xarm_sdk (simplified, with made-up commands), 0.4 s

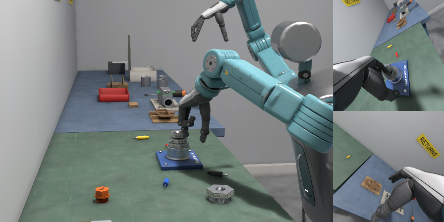R 452 -360 308, 0 0 -100, 100 0 0, 96, tips 15 -12 123, 21 106 124, 4 106 125. L 516 227 88, 0 0 -100, -70 71 0, 30, tips 16 -14 124, 17 -75 125, 7 -44 74. Base. Camera 532 1425 397, 4 -98 -20, -100 -5 0
right.set_servo_cartesian([451.5, -359.5, 308.0, 179.9, 0.0, 90.0])
right.set_gripper_position(850)
right.move_thumb(15.1, -12.0, 123.1)
right.move_index(21.2, 105.6, 124.3)
right.move_middle(4.1, 106.3, 125.3)
left.set_servo_cartesian([516.2, 226.6, 88.4, -179.7, -0.1, -135.6])
left.set_gripper_position(268)
left.move_thumb(15.5, -14.2, 124.4)
left.move_index(17.1, -75.4, 125.4)
left.move_middle(6.7, -43.7, 73.7)
base.move(0.0, 0.0, 0.0)

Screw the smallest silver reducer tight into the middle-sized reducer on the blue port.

right.set_servo_cartesian([452.4, -360.0, 307.4, 180.0, 0.0, 90.0])
right.move_thumb(15.0, -12.0, 123.1)
left.set_servo_cartesian([552.3, 211.2, 87.2, -179.9, 0.0, -135.1])
left.set_gripper_position(270)
left.move_thumb(15.5, -13.8, 124.4)
left.move_index(13.7, -76.6, 125.1)
left.move_middle(6.7, -43.7, 73.8)
base.move(0.2, 0.2, 0.0)
